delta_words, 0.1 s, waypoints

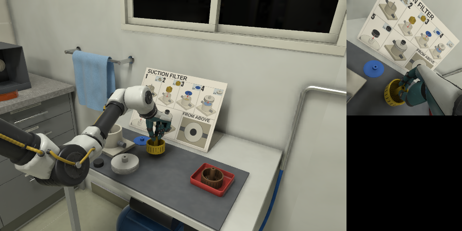R -50 480 829, -1 100 0, 59 0 81, 7, tips 15 35 123, 24 58 126, 6 56 125, -10 40 61, -21 40 55. Base. Camera 568, 2 42 91, 100 -4 0

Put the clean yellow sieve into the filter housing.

R left 44 up 60 away 10 ccw 3 close 7t502511496i499494498m500496498r500500498l500500498
